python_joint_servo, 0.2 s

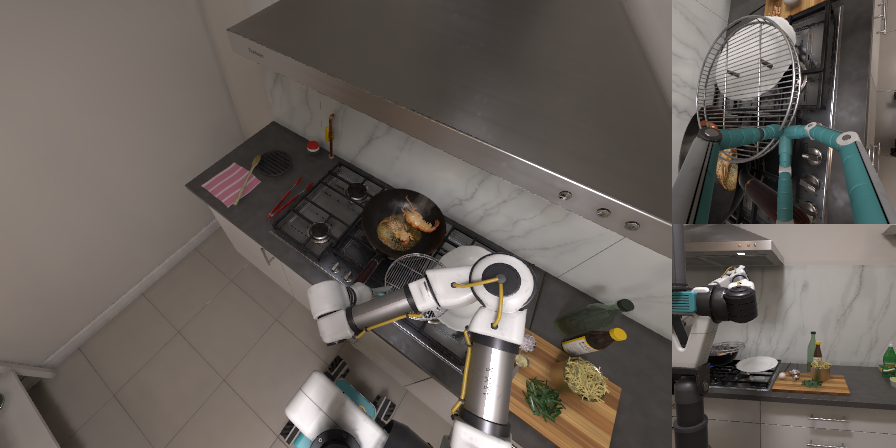R joints 112 -15 -107 130 86 -102 -8, 359 100 191, 59 -34 -73, -63 36 -68, 0, tips 0 -8 197, 3 4 199, -3 4 199. Torso joints 467. Base. Camera 32 41 1074, 42 34 -84, 63 -78 0
arm.servo_j([1.958, -0.265, -1.873, 2.264, 1.506, -1.779, -0.144])
arm.gripper.move(0.000)
arm.move_thumb(0.000, -0.008, 0.197)
arm.move_index(0.003, 0.004, 0.199)
arm.move_middle(-0.003, 0.004, 0.199)
torso.move(0.467)
base.move(0.000, 0.000, 0.000)

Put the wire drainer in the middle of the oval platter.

arm.servo_j([1.958, -0.268, -1.874, 2.263, 1.507, -1.781, -0.143])
arm.gripper.move(0.065)
arm.move_thumb(0.000, 0.026, 0.181)
arm.move_index(-0.039, -0.023, 0.169)
arm.move_middle(0.039, -0.022, 0.169)
base.move(-0.002, 0.009, 0.001)
